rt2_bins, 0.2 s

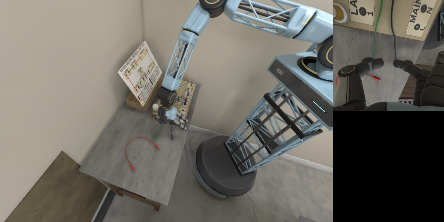R 619 -185 883, -9 3 -100, -90 43 9, 23, tips 0 -24 158, 30 125 157, 0 22 160, -30 123 159. Base. Camera 820 333 1732, -20 -58 -79, -96 26 6

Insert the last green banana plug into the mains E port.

0 155 141 122 161 113 102 217 128 128 128 128 128 128 128 128 128 128 128 128 128 128 128
